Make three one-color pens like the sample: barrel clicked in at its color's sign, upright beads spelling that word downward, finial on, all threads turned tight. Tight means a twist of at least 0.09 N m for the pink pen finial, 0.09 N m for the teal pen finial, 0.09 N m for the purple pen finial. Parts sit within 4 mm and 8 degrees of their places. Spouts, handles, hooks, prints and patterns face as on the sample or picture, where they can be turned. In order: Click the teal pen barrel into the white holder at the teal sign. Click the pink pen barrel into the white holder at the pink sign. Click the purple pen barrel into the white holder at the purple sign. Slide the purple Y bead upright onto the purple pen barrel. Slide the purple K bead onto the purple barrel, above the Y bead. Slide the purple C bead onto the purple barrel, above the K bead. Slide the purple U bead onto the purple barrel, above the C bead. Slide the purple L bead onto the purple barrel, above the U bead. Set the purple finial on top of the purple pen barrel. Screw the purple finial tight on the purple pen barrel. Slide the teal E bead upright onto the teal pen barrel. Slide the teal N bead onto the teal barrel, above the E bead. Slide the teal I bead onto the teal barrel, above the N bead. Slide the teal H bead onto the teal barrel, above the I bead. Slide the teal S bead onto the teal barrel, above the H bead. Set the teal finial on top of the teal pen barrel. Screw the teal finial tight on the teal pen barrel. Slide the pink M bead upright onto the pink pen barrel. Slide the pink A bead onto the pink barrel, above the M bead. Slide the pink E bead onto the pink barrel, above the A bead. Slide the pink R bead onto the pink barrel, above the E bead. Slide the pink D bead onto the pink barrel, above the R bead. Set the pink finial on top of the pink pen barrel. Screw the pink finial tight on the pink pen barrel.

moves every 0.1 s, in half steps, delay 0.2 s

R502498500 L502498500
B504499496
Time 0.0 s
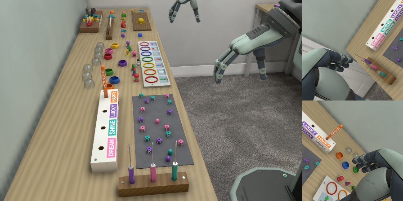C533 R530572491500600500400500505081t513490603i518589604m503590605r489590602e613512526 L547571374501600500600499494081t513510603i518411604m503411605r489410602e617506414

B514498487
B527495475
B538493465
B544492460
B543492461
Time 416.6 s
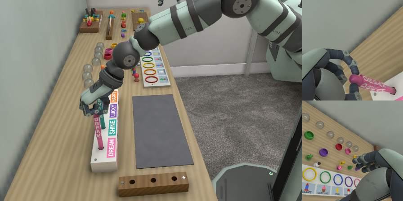C533 R520572552500600500412500547081t513490603i518589604m503590605r489590602e609514552 L459614398501600499596499528000t508471590i522453592m505464561r492466554e547534399

Lt501503500i499496500
Lt506503500i495496500
Lt510503500i492496500
Lt508502500i492499500
Lt505499499i495502499
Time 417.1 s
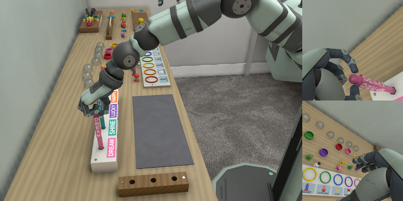C533 R520572552500600500412500547081t513490603i518589604m503590605r489590602e609514552 L459614397501600499596499528007t509475590i521447592m505464561r492466554e547534399

Lt502496499i499506498
Lt501493499i501508498
Lt499494499i501508498
hold
Lt498495498i501506498
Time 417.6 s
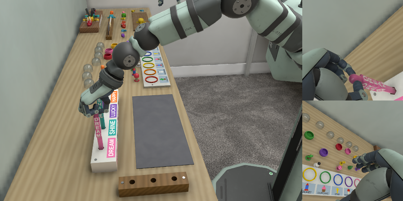C533 R520572552500600500412500547081t513490603i518589604m503590605r489590602e609514552 L459614397501600500596499528004t516474590i515450591m505464561r492466554e547534399

Lt498494498i502506498
Lt498494498i503506497
Lt497493498
Li502507497
Lt498493498i501507497
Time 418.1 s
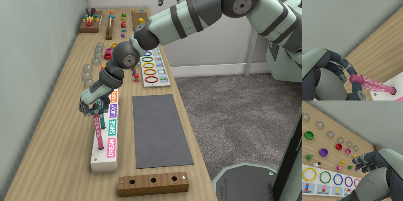C533 R520572552500600500412500547081t513490603i518589604m503590605r489590602e609514552 L459614398501600499596499528003t512473590i518451592m505464561r492466554e547534399

hold
Lt498499500i502501500
Lt497502500i503498500
Lt497503500i504497500
Lt499503500i501496500
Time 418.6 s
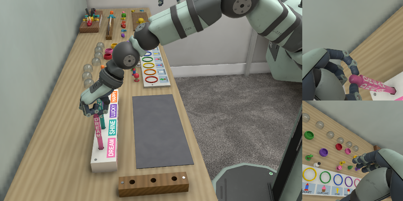C533 R520572552500600500412500547081t513490603i518589604m503590605r489590602e609514552 L459614398501600499596499528001t507472590i522453592m505464561r492466554e547534399

Lt504503500i497496500
Lt508503500i492496500
Lt509502500i491497500
Lt506500500i494500500
Lt503497499i498505499
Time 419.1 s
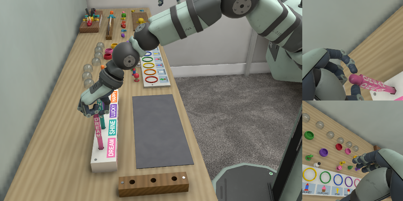C533 R520572552500600500412500547081t513490603i518589604m503590605r489590602e609514552 L459614397501600499596499528008t511476590i519447592m505464561r492466554e547534399

Lt501494499i500508498
Lt501493499i501509498
Lt499494499
hold
Lt498494498i502506497
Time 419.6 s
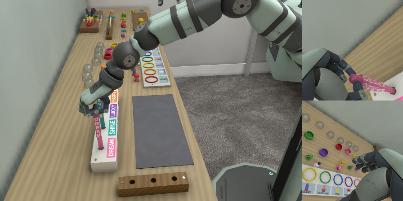C533 R520572552500600500412500547081t513490603i518589604m503590605r489590602e609514552 L459614397501600500596499528004t515474590i515451591m505464561r492466554e547534399

Lt498494498i503506497
Lt497494498
Li503507497
Lt498493498
hold
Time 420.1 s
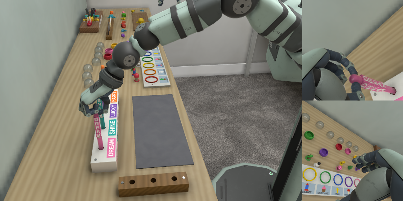C533 R520572552500600500412500547081t513490603i518589604m503590605r489590602e609514552 L459614398501600500596499528002t511472590i518451592m505464561r492466554e547534399

hold
Lt498501500i502499500
Lt497503500i504497500
Lt498504500i502496500
Lt502503500i499496500
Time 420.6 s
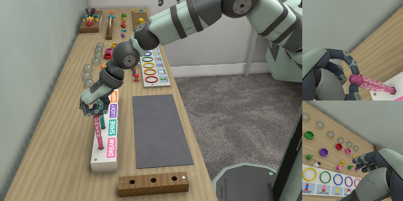C533 R520572552500600500412500547081t513490603i518589604m503590605r489590602e609514552 L459614398501600499596499528001t507471590i522452592m505464561r492466554e547534399

Lt507503500i494496500
Lt509503500i491497500
Lt508501500i493499500
Lt504498499i496503499
Lt502495499i500507498
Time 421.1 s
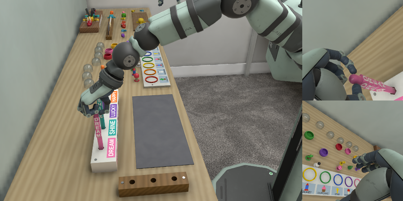C533 R520572552500600500412500547081t513490603i518589604m503590605r489590602e609514552 L459614397501600499596499528008t513476590i517446592m505464561r492466554e547534399

Lt501493499i501508498
Lt499494499i501507498
hold
Lt498495498i501506498
Lt498494498i502506498
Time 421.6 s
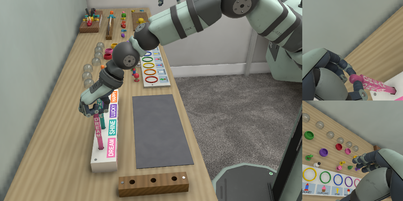C533 R520572552500600500412500547081t513490603i518589604m503590605r489590602e609514552 L459614397501600500596499528004t515473590i515451591m505464561r492466554e547534399

Lt498494498i503506498
Lt498494498i503506497
Lt498493498i502507497
Lt498493498
hold
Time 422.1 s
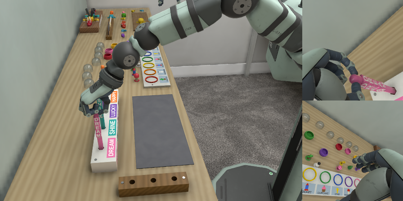C533 R520572552500600500412500547081t513490603i518589604m503590605r489590602e609514552 L459614398501600499596499528002t511473590i519451592m505464561r492466554e547534399

Lt498500500i502500500
Lt497502500i504498500
Lt497503500i503497500
Lt500503500i500496500
Lt505503500i496496500
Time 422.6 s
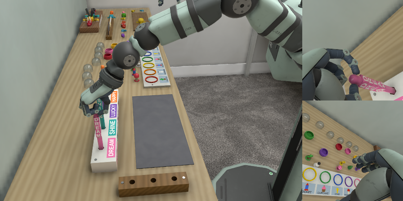C533 R520572552500600500412500547081t513490603i518589604m503590605r489590602e609514552 L459614398501600499596499528002t507473590i524452592m505464561r492466554e547534399

Lt508503500i492496500
Lt509502500i492497500
Lt506500499i495501499
Lt503496499i498505498
Lt501493499i501509498
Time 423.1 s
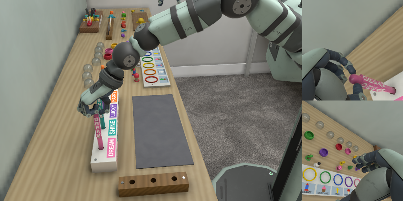C533 R520572552500600500412500547081t513490603i518589604m503590605r489590602e609514552 L459614397501600499596499528009t514476590i516446592m505464561r492466554e547534399

Lt499493499i501508498
hold
Lt498495498
Lt498495498i502506498
Lt498494498
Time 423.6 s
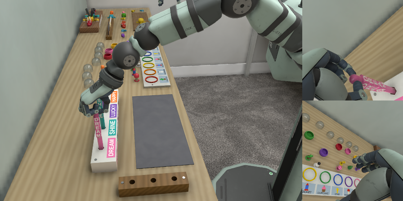C533 R520572552500600500412500547081t513490603i518589604m503590605r489590602e609514552 L459614398501600500596499528004t515473590i515451591m505464561r492466554e547534399

Lt498494498i503506498
Lt498493498
Lt498493498i501506497
Li501506497
Li500506498
